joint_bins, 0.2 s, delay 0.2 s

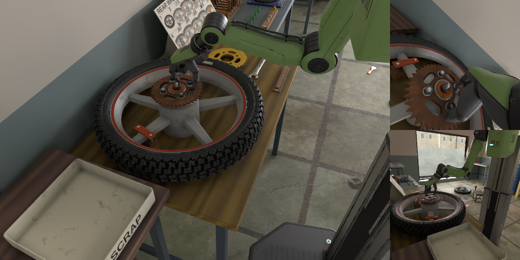R joints 7 13 101 -72 12, 519 -264 176, -2 -10 -100, 98 -20 0, 31, tips 18 13 125, 16 76 126, 6 43 74, -10 40 66. Torso joints 896. Base. Camera 273 549 777, 19 -69 -70, -97 -21 -6

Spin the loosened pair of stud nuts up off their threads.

133 130 121 129 125 82 128 128 128 128 129 128 128 128 128 128 128 128 128 128 128 128
